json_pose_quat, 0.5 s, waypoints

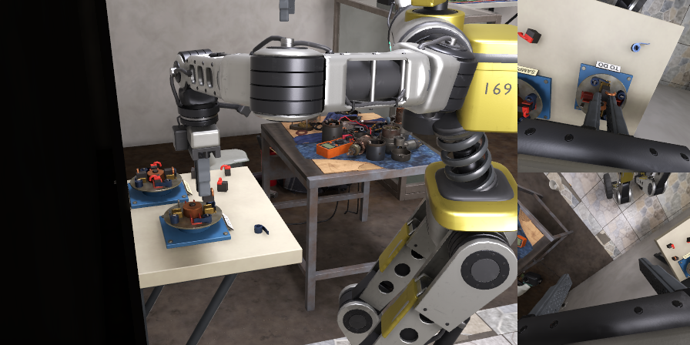R 345 -314 306, 0 0 -100, 0 100 0, 110. L 427 211 82, 0 0 -100, -42 91 0, 11. Base. Camera 168 1118 511, 16 -90 -40, -99 -17 -1
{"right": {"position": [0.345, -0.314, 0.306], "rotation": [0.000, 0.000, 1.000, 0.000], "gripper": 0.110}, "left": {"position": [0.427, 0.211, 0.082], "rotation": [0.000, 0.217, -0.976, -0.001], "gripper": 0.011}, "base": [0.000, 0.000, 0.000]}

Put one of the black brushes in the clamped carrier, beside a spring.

{"left": {"position": [0.428, 0.211, 0.070], "rotation": [0.001, 0.216, -0.976, -0.001], "gripper": 0.000}}
